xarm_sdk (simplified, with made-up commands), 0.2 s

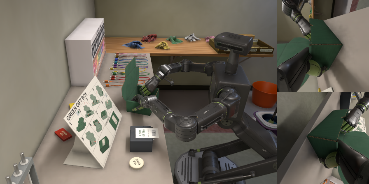R 531 -110 21, 67 -19 -72, 12 98 -15, 4, tips 13 39 123, 21 58 123, 4 58 123, -12 57 120, -27 63 109. L 553 113 31, 70 -10 -71, 7 99 -8, 10, tips 16 -36 124, 21 -60 123, 4 -60 123, -13 -63 122, -28 -65 109. Base. Camera 294 1264 804, 17 -86 -49, -98 -21 2
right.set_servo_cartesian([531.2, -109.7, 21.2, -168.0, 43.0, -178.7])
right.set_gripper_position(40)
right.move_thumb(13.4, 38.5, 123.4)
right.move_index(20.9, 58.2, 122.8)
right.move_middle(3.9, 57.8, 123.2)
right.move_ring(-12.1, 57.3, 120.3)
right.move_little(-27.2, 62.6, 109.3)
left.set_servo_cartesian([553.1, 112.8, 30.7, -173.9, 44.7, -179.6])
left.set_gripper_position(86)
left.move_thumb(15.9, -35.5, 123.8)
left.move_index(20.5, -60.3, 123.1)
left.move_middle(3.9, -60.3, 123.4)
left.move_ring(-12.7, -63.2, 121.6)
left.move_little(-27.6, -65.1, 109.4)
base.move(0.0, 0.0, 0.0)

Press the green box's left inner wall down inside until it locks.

right.set_servo_cartesian([531.0, -109.9, 9.7, -168.2, 44.5, -177.5])
right.set_gripper_position(0)
right.move_thumb(18.5, 66.8, 109.8)
right.move_index(20.3, 51.3, 120.8)
right.move_middle(4.0, 56.1, 122.6)
right.move_ring(-12.1, 57.2, 120.3)
right.move_little(-27.1, 62.5, 109.3)
left.set_servo_cartesian([552.9, 112.2, 14.4, -171.8, 45.9, -180.4])
left.set_gripper_position(1)
left.move_thumb(18.9, -65.2, 110.1)
left.move_index(20.4, -53.9, 121.4)
left.move_middle(4.3, -56.5, 122.0)
left.move_ring(-12.7, -63.6, 121.6)
left.move_little(-27.6, -65.5, 109.3)
